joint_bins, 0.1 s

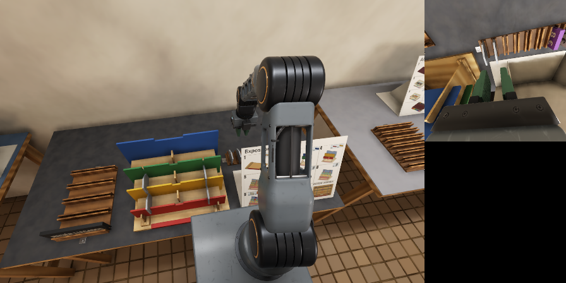R joints 7 36 104 -1 43 -6, 502 -58 202, -6 0 -100, -1 -100 0, 22. Torso joints 590. Base. Camera 12 154 848, 57 -10 -81, -17 -99 0

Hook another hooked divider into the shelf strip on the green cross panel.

129 134 133 128 117 128 60 128 128 128 128
